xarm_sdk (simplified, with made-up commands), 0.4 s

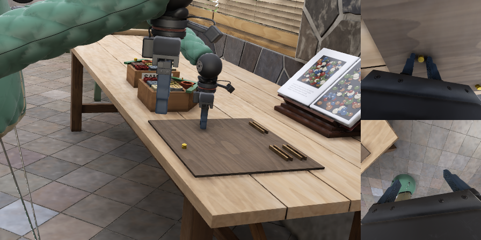R 639 -540 1076, 0 0 -100, 0 -100 0, 110. L 768 179 803, 0 0 -100, 0 -100 0, 30. Camera 662 -1408 1310, 2 95 -30, 100 1 9
right.set_servo_cartesian([638.8, -540.1, 1075.9, 180.0, 0.1, 0.0])
right.set_gripper_position(850)
left.set_servo_cartesian([768.5, 178.7, 803.3, 179.9, -0.1, -0.2])
left.set_gripper_position(229)

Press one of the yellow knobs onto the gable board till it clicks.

right.set_servo_cartesian([638.7, -540.2, 1075.9, 179.9, 0.1, 0.0])
left.set_servo_cartesian([769.0, 178.7, 803.6, 179.9, -0.1, -0.2])
left.set_gripper_position(0)
